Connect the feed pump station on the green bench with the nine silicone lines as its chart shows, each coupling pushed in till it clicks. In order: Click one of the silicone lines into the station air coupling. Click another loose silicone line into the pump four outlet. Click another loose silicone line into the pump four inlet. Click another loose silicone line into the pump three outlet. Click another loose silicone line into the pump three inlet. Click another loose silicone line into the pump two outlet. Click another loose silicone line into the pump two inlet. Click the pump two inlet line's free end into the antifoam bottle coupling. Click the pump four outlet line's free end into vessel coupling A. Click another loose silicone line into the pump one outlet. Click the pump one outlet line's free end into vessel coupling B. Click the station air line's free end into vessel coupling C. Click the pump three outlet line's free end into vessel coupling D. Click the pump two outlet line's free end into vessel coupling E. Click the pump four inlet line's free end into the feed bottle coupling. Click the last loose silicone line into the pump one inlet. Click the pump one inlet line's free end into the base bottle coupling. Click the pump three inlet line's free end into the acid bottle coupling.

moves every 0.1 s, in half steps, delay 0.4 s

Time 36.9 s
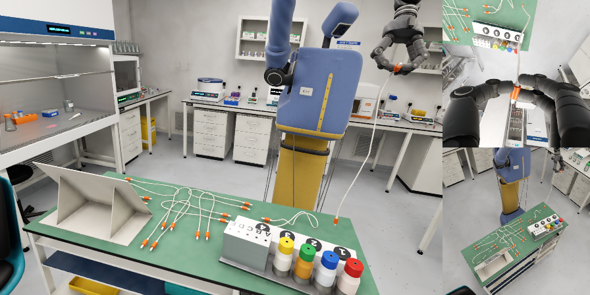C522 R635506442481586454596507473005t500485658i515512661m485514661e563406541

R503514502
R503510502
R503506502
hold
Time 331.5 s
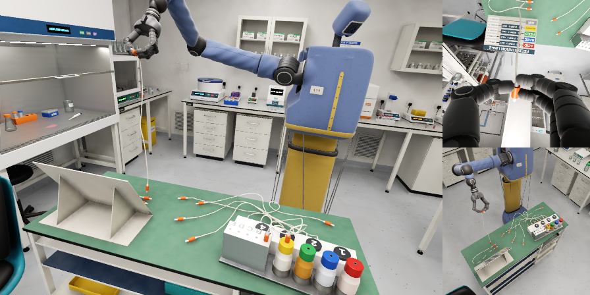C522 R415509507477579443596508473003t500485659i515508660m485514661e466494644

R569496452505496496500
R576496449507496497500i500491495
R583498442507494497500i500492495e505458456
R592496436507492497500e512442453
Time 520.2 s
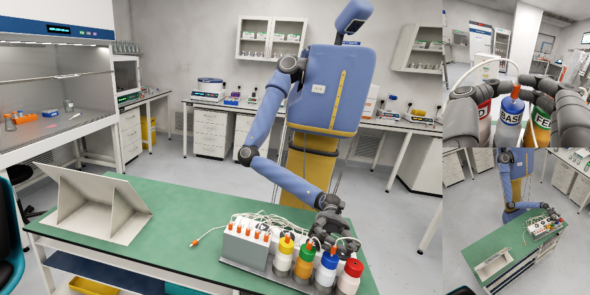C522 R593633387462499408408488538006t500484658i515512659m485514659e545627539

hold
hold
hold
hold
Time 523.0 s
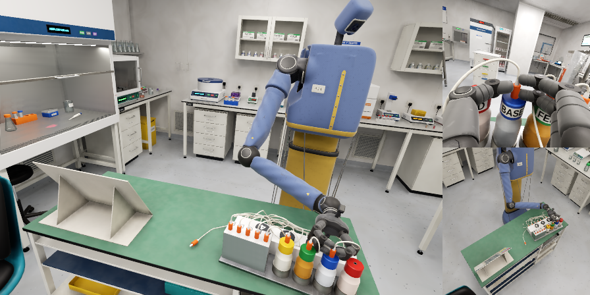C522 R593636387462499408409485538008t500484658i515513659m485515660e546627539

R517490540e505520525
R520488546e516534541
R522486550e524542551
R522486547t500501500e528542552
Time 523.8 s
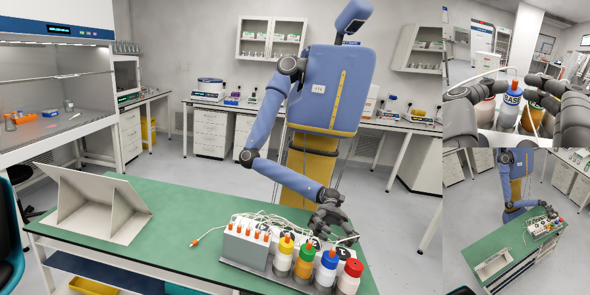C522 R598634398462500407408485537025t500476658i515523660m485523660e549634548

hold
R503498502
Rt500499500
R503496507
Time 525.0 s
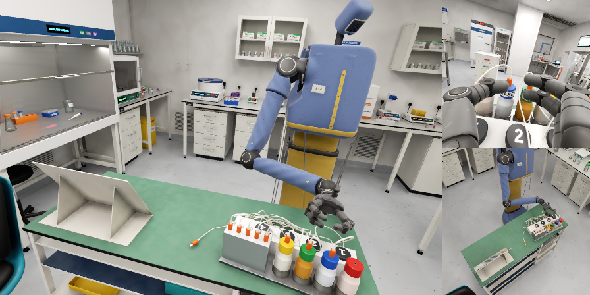C522 R598630409462499407409485537025t500476659i515523660m485523660e553642562

R495448516e497498498
R496458509e494496494
R500476504e496496495
hold
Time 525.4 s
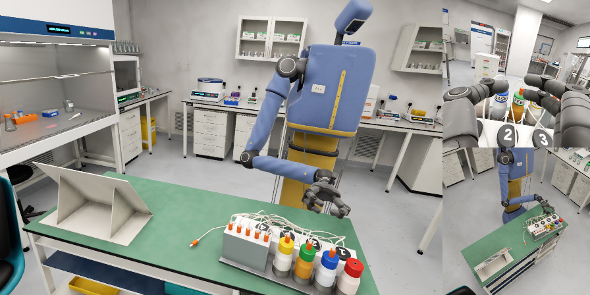C522 R596621416463500407408485537025t500476659i515523660m485523660e553644569

hold
R497484505498500503500
R486468510500498507500
R470462516500488519500e443490540
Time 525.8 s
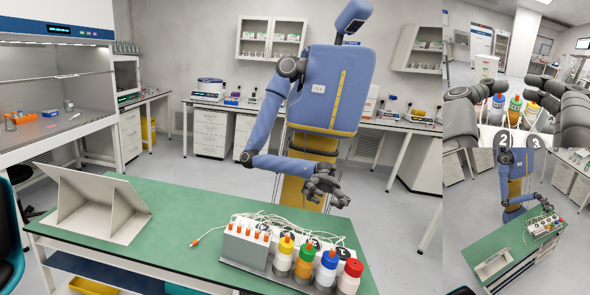C522 R595612418462499407408485537025t500476659i515523660m485523660e552644569

R459464519498480532500e413484572
R456468524497476538500e381460570
R454472523497476538500
R453480517497476538500
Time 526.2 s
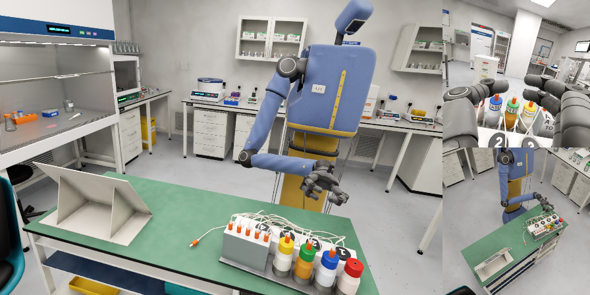C522 R593608419464498407409481536025t500475659i515523660m485523660e550643569

R453484517497474538500
R450484518498474539500
R448484521498474539500e365386551
R445486522499474542500e371376552
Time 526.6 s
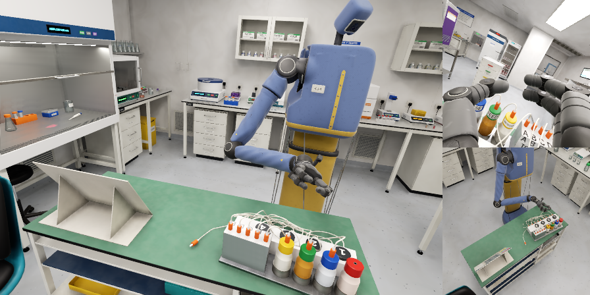C522 R583602424481489402412457522025t500475659i515523660m485523660e529637582

R438488522499472545500e381370554
R434490521499470545500e395366556
R429494521502468549500e405362555
R421494523503468554500e415358554
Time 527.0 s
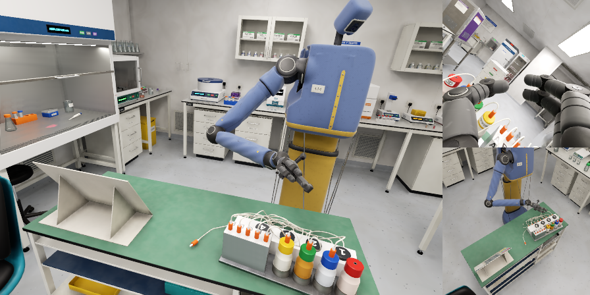C522 R572599427501485401426434509025t500475659i515523660m485523660e501617592

R415498524505466555500e429364551
R412500522506466557500e443372544
R410506521509466556500e455384533
R406510520511466557500e464394522
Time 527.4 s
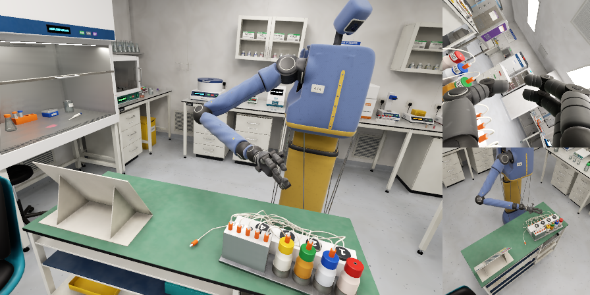C522 R559598431523489403448415498025t500475659i515523660m485523660e479591603

R403512518513468556500
R402516515517470559500
R403522513520470558500
R402526508523472556500
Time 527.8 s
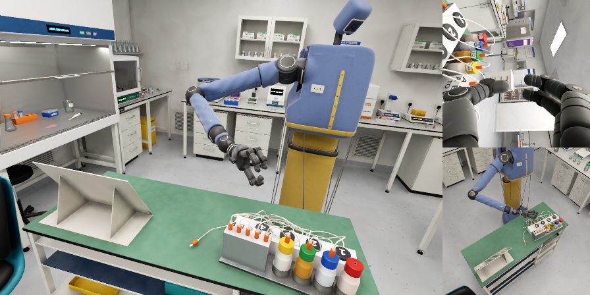C522 R538600436547509412493401486025t500475659i515523660m485523660e467565612

R402534503527476553500
R404540497529478555500e495448420
R404552493532480554500
R406560487536482554500
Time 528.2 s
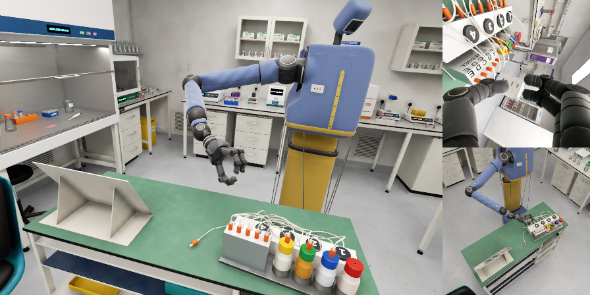C522 R517605440555540427537410479025t500475659i515523660m485523660e463549612

R410566485541488551500
R414572482542492549500
R426578478543498544500
R441584476543502540500e550484339
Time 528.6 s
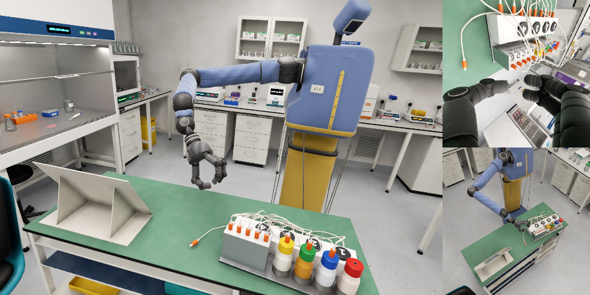C522 R495617440544571446570435472025t500475659i515523660m485523660e461539598

R473588475542506534500
R502588475538510529500
R518576476531510525500e573514366
R520550484522508517500e560500396
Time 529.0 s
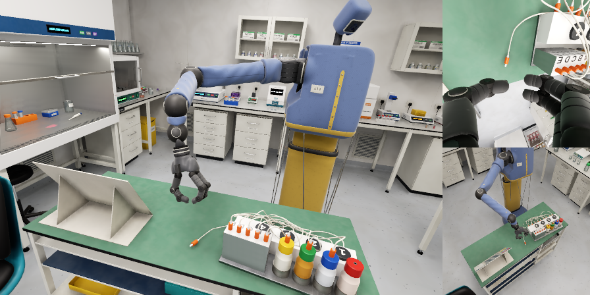C522 R478632437524592468586465463025t500475659i515523660m485523660e466534571

R513524492514506511500e544496428
R507508500e524500463
hold
hold
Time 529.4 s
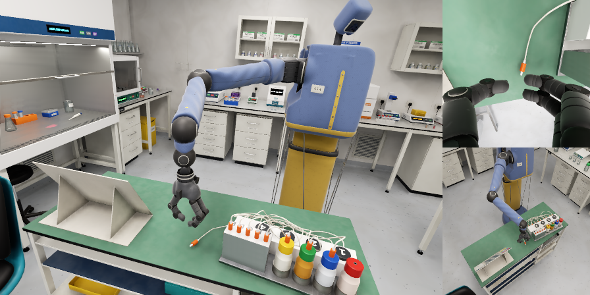C522 R475652432503600495588495453025t500475659i515523660m485523660e478534543

R504500500
R512520503
R520540506
R523548505
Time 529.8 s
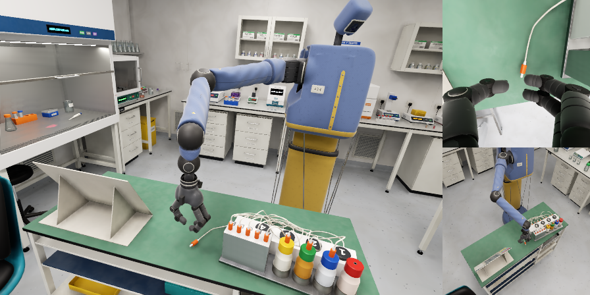C522 R476654431500600499587500451025t500475659i515523660m485523660e483533535

R524550506500500500500
R523548508
R522546507
R516540505
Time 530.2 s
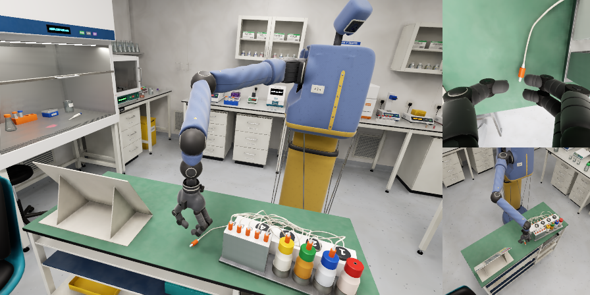C522 R479660432500600500587500451025t500475659i515523660m485523660e484536534

R508532503
R503522502
R502512501
R502506501
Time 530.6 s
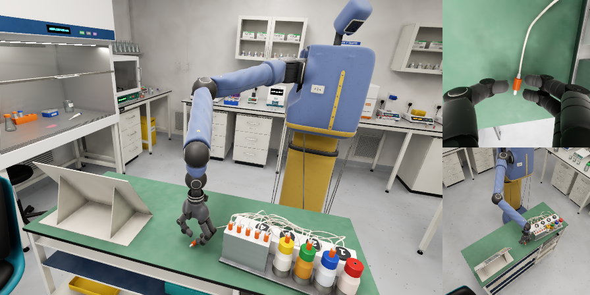C522 R482670433500600500587500451025t500475659i515523660m485523660e485542533

hold
R503500502
hold
hold
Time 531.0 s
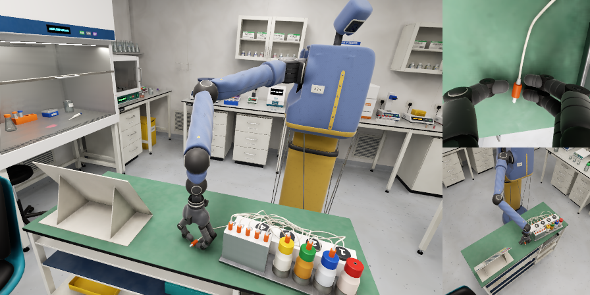C522 R483677433500600500587500451025t500475659i515523660m485523660e487546533

Rt500504500i500496500m500496500
Rt500505500i500495500m500495500
Rm500495500
Rt500503500i500495500m500495500
R505498503t500502500i500495500m500495500
Rt500503500i500495500m500495500
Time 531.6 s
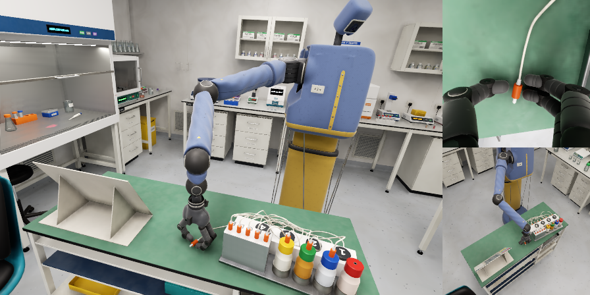C522 R483677433500600500587500451024t500476658i515523660m485523660e487546533

Rt500500501i500495500m500495500
Rt500499500i500501500m500499500
Rt500506497i500495497m500495497
Rt500512494i500490495m500490495
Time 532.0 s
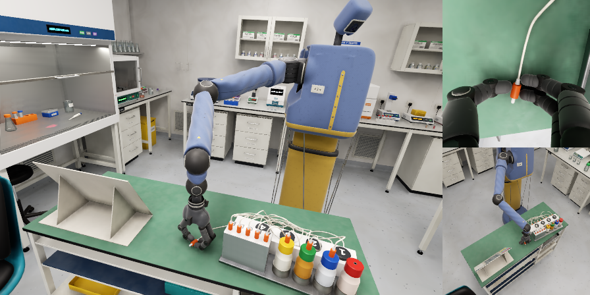C522 R483677433500600500587500451012t500481658i515516660m485516660e487546533

Rt500516491i500487493m500487493
hold
Rt500515492i500488494
hold
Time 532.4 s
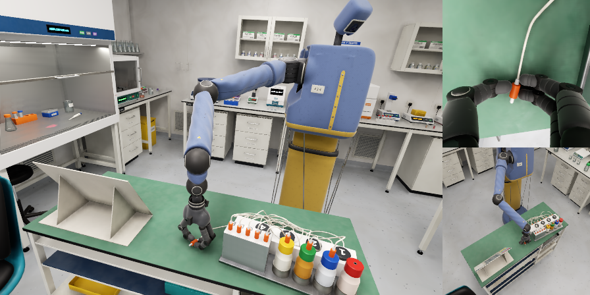C522 R483677433500600500587500451010t500481658i515514660m485514660e487546533

Rm500487494
hold
hold
hold
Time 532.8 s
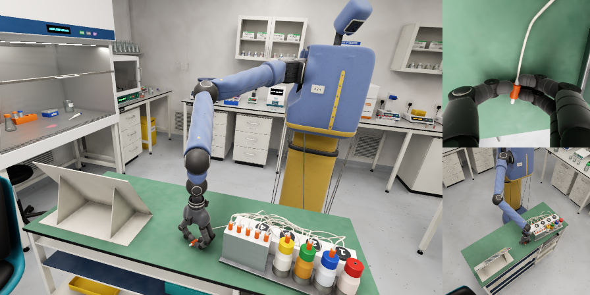C522 R483677433500600500587500451007t500483657i515512659m485513659e487546533

hold
R502490501
R502482501
R502470501e502484489
R503462502
R504458500
R503462502
R502474501
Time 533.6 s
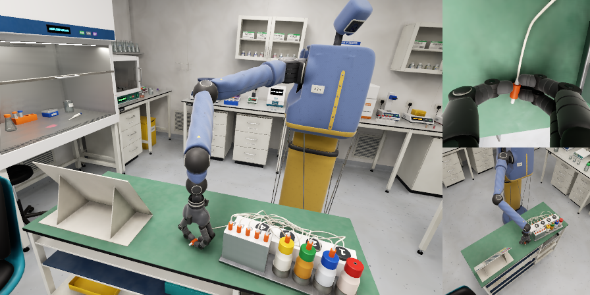C522 R483676433500600500587500451007t500484658i515512659m485513660e486545533

hold
hold
R503480502
R503462507
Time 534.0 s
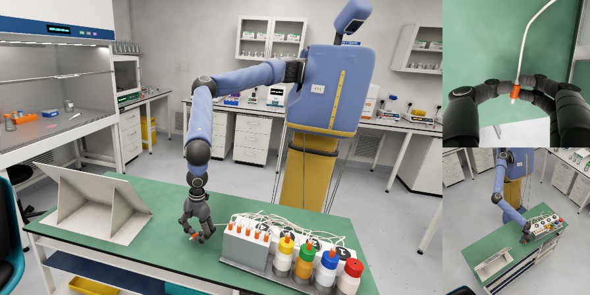C522 R483669433500600500587500451007t500484658i515512659m485513660e484540534

R501440524491500499500e466466549
R501428546481502497500e438460596
R503420562476504494500
R515426569475504491500
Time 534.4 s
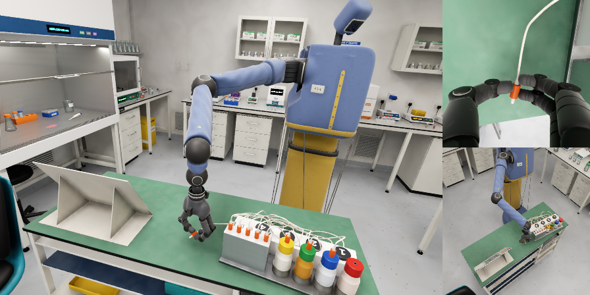C522 R483666433500600500587500451007t500484658i515512659m485513660e484539534

R526424567473506490500
R540422567473508487500
R552418567473508483500e463486645
R557418566474508481500
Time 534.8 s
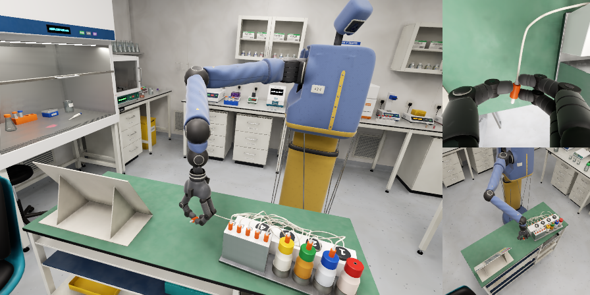C522 R483653441501599488586493450007t500484658i515512659m485513660e472531554

R561418564474508478500
R566426560475508476500
R577432554474510474500
R589442546475510472500
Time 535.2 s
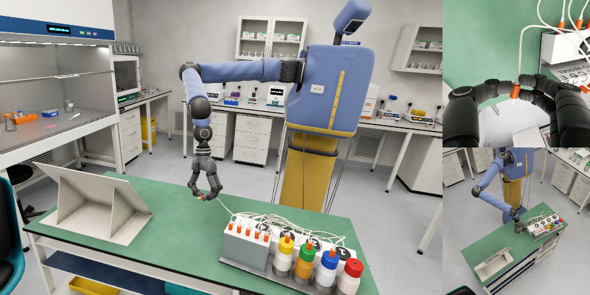C522 R491637455508595469582476448007t500484658i515512659m485513660e462528584

R596456524476510470500
R602472497477512469500e504512538
R605486470478512464500e503518507
R601496454478512464500
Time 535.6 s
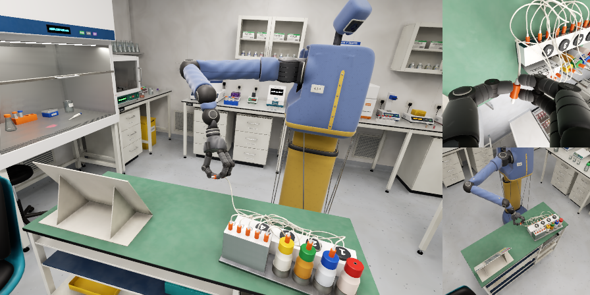C522 R505621467518585451573455449007t500484658i515512659m485513660e460527611

R604502453479512463500
R607496460480514461500
R603492469482512465500
R597490475485510471500e506540466
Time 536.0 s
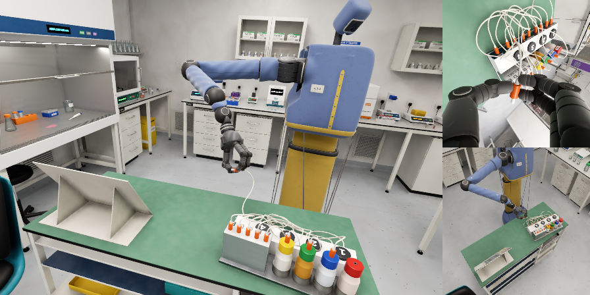C522 R526614466529571436556433452007t500484658i515512659m485513660e460529619

R578490479490506479500e506530466
R553494484
R532496492
hold
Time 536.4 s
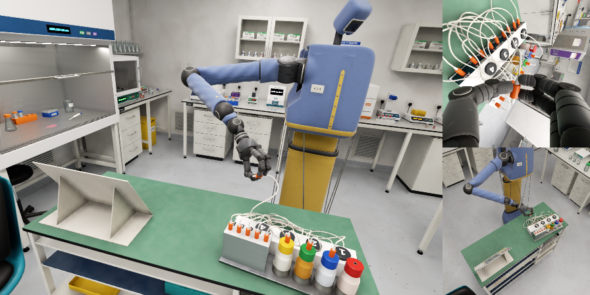C522 R548613457539553425532416457007t500484658i515512659m485513660e461539613

hold
hold
hold
hold
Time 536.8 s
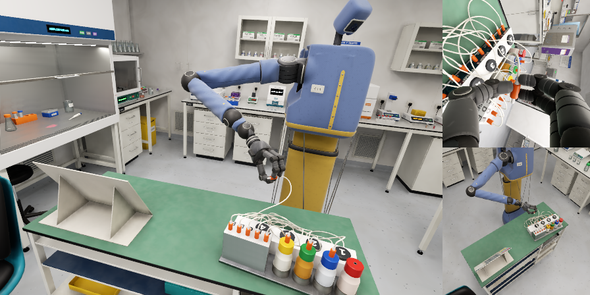C522 R559612453541546421523411460007t500484658i515512659m485513660e462543606

hold
hold
hold
hold
hold
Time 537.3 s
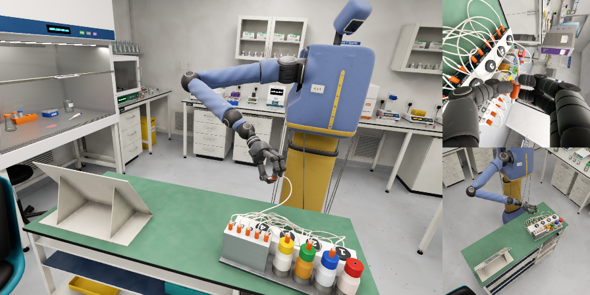C522 R560612453541546421523411460007t500484658i515512659m485513660e462544606

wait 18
R517496496
R532494495498500496500
R555492493490500482500
R573490495480500465500
R580490502473502454500
R582490506473504447500t500515491i500487493m500486492e528594490
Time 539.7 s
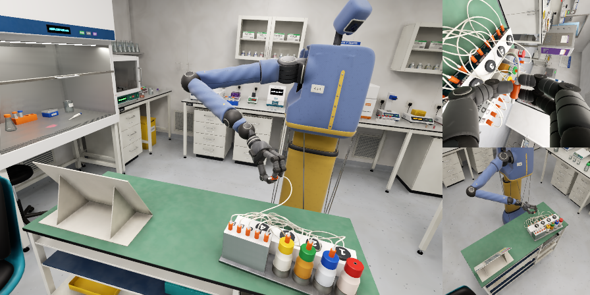C522 R561612453541546421523411460007t500484658i515512659m485513660e462544605

R581492500475510443500e538610475
R580494487476514442500e554632461
R573500476480518439500e569646452
R567500467483522441500e584648447
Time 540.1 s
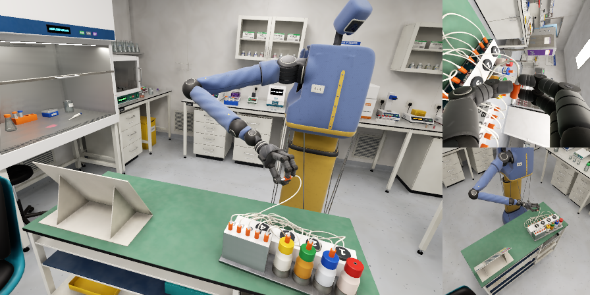C522 R575610451549527417503404471007t500484658i515512659m485513660e465555602

R557500460488524445500
R550500456491526444500
R542500453494528446500
R536502452498532448500e622618441
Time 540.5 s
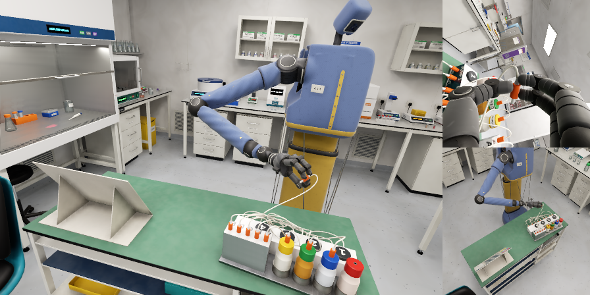C522 R591608448545493411461409487006t500484658i515512659m485513660e475581593

R532500451500532452500e625602436
R532500451502532453500e633596446
R529502455505532456500e643592452
R530502457508532458500e649582454
